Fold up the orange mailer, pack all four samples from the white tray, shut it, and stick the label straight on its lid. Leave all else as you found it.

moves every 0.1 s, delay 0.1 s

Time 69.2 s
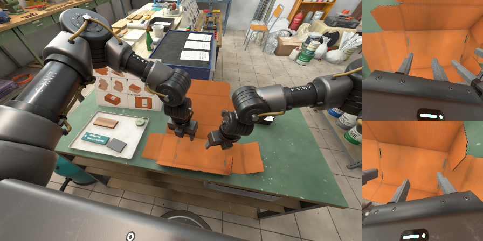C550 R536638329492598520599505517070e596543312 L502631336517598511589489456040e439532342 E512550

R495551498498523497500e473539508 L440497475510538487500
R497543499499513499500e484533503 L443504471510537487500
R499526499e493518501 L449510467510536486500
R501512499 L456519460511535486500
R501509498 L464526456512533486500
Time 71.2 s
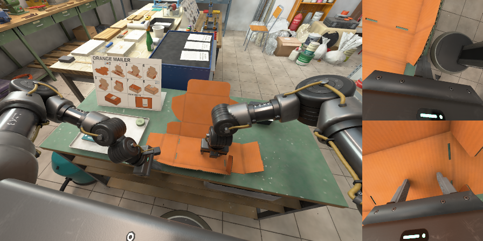C550 R535656329503598518599500485070e585557316 L475654312545589507491512401000e389568330 E512550

L526481538498500490500e500488502
L539480532498500487500e508496505
L551486517498500488500
L555496501499500491500
L549506484499500495500
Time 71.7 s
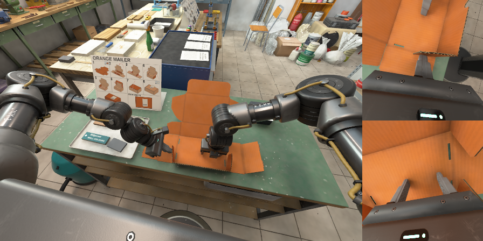C550 R535656329503598518599500485070e586557316 L490647328558581504493511401000e393564333 E512550

L538512477
L523515475
L511511483
L494495511e492490500
L478479539e474469497
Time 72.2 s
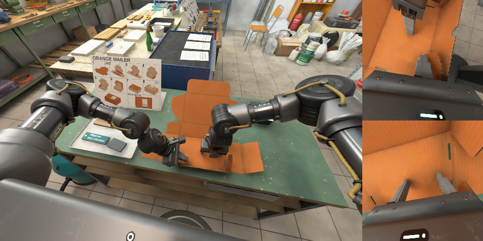C550 R535656329503598518599500485070e585557316 L506651318562579504493510401000e406574337 E512550

L462471556500500501500e460457492
L452473557500500503500
L451478559500500504500
L456483563500500505500
L464490568501500505500
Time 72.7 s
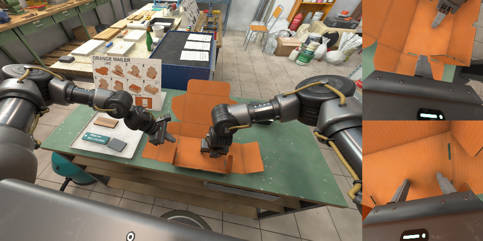C550 R535656329503598518599500485070e585557316 L489640340560580504493511401000e391558332 E512550

L472498571501500506500
L486513570501500507500e527494515
L500526565501500509500
L516542541501500509500
L526549513502499508500
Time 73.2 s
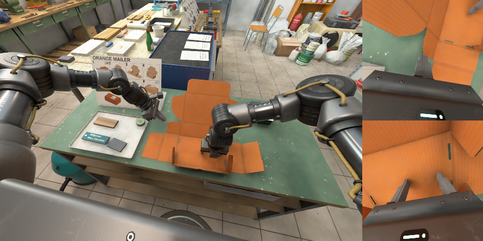C550 R535656329503598518599500485070e586557316 L477640372551586505491511401000e397553336 E512550

L521540479
L510518458
L501497449500500498500
L501486449499500494500
L514479455498500490500
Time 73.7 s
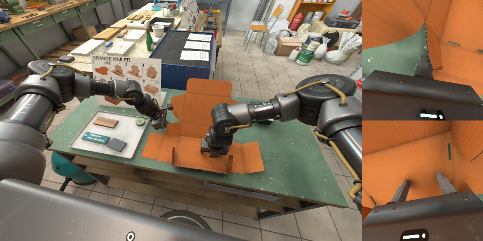C550 R535656329503598518599500485070e585557316 L484653364546589507491512401000e403560338 E512550

L529478460497500487500e488503494
L546485472497500488500e509508503
L553496486498501490500e526514509
L552507501e536516512
L543514513e538514511
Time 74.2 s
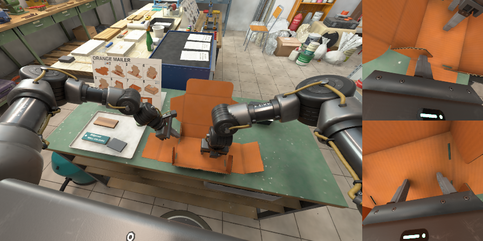C550 R535656329503598518599500485070e585557316 L498645347560580504493511401000e401563337 E512550

L531517518e532512508
L518514516e520509504
L498497499499500499500e495498499
L481476482499500498540
L471460474497501493540
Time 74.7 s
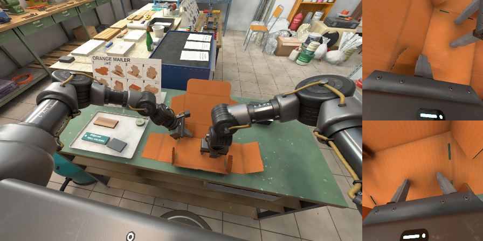C550 R534656329503598517599500485070e585557316 L511650351562578503493510401000e412567340 E512550

L472455476495502487540
L479457483492504480540
L485463489490505475540
L493476495489504471540
L498488500488503468540
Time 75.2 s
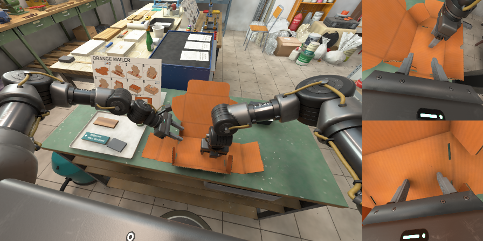C550 R535656329503598518599500485070e585557316 L500630341579561495491504401054e389564331 E512550

L502497503488503467540
L503499505489503468527e501542487
L502501503493502479500e504530492
L501501502497501490500
hold
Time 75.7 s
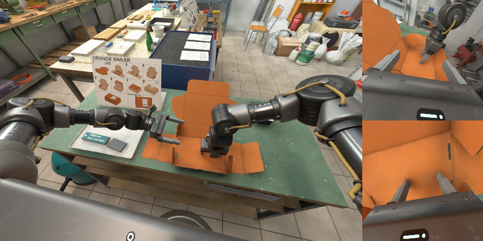C550 R535656329503598518599500485070e585557316 L500627340597517484485492401110e384580322 E512550

hold
hold
hold
L501502502
L501503503
L502503504
